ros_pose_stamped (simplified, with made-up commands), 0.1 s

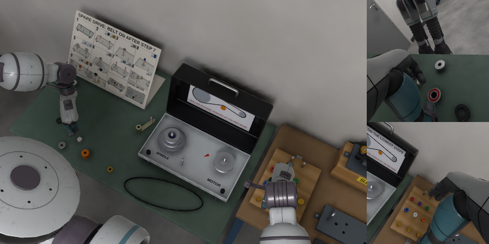R 520 -474 1116, 0 0 -100, 100 0 0, 119, tips 21 -14 152, 30 130 154, 6 130 155. L 484 378 830, 0 0 -100, 71 71 0, 28, tips 24 -25 133, 25 -91 135, 9 -54 92. Base. Camera -144 -411 2537, 45 20 -87, 48 -88 5
right_pose: {position: {x: 0.5203, y: -0.4735, z: 1.1158}, orientation: {x: -0.708, y: -0.706, z: 0.003, w: 0.000}}
right_gripper: {position: 0.1190}
right_thumb: {thumb_x: 0.0213, thumb_y: -0.0136, thumb_z: 0.1519}
right_index: {index_x: 0.0299, index_y: 0.1296, index_z: 0.1536}
right_middle: {middle_x: 0.0058, middle_y: 0.1303, middle_z: 0.1545}
left_pose: {position: {x: 0.4837, y: 0.3778, z: 0.8303}, orientation: {x: -0.384, y: -0.923, z: 0.001, w: 0.001}}
left_gripper: {position: 0.0275}
left_thumb: {thumb_x: 0.0243, thumb_y: -0.0248, thumb_z: 0.1334}
left_index: {index_x: 0.0246, index_y: -0.0914, index_z: 0.1349}
left_middle: {middle_x: 0.0087, middle_y: -0.0541, middle_z: 0.0924}
base: {forward: 0.0000, left: 0.0000, turn_left: 0.000}

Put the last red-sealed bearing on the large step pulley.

right_pose: {position: {x: 0.5203, y: -0.4734, z: 1.1158}, orientation: {x: -0.708, y: -0.706, z: 0.003, w: 0.000}}
right_thumb: {thumb_x: 0.0212, thumb_y: -0.0135, thumb_z: 0.1519}
left_pose: {position: {x: 0.4780, y: 0.3808, z: 0.8083}, orientation: {x: -0.384, y: -0.923, z: 0.000, w: 0.000}}
left_gripper: {position: 0.0276}
left_thumb: {thumb_x: 0.0242, thumb_y: -0.0246, thumb_z: 0.1328}
left_index: {index_x: 0.0251, index_y: -0.0914, index_z: 0.1349}
left_middle: {middle_x: 0.0087, middle_y: -0.0542, middle_z: 0.0926}
base: {forward: 0.0001, left: 0.0000, turn_left: 0.000}
